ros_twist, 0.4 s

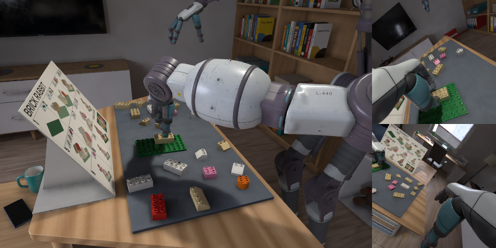R 446 -532 266, 0 0 -100, 100 0 0, 119, tips 21 -14 152, 30 130 154, 6 130 155. L 695 -57 67, -1 -7 -100, -3 100 -6, 13, tips 22 -33 153, 24 -79 155, 9 -54 92. Camera 864 662 471, -29 -84 -47, -95 32 1

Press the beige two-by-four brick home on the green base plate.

right_twist: {linear: {x: 0.000, y: 0.000, z: 0.000}, angular: {x: 0.00, y: 0.00, z: 0.00}}
right_gripper: {position: 0.119}
right_thumb: {thumb_x: 0.000, thumb_y: 0.000, thumb_z: 0.000}
right_index: {index_x: 0.000, index_y: 0.000, index_z: 0.000}
right_middle: {middle_x: 0.000, middle_y: 0.000, middle_z: 0.000}
left_twist: {linear: {x: 0.001, y: -0.001, z: -0.003}, angular: {x: 0.00, y: 0.00, z: 0.07}}
left_gripper: {position: 0.005}
left_thumb: {thumb_x: 0.001, thumb_y: -0.010, thumb_z: 0.000}
left_index: {index_x: 0.003, index_y: 0.015, index_z: 0.000}
left_middle: {middle_x: 0.000, middle_y: 0.000, middle_z: 0.000}
